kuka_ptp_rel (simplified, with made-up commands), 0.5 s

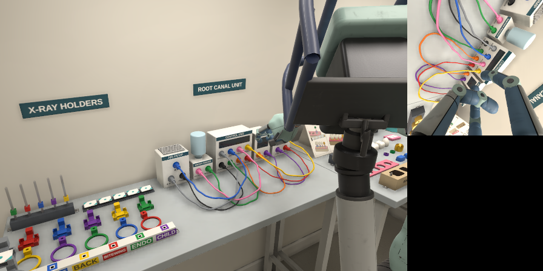R joints 3 -26 110 4 37 -5, 468 -14 196, 70 0 -71, 71 0 70, 31, tips 0 29 102, 18 10 147, -18 10 147. Torso joints 20. Base. Camera -197 583 553, 83 -44 -36, -47 -88 -2

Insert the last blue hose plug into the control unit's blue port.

PTP_REL {A1 0.53, A2 -2.84, A3 2.39, A4 0.65, A5 -0.18, A6 -0.95}
GRIP(30.6)
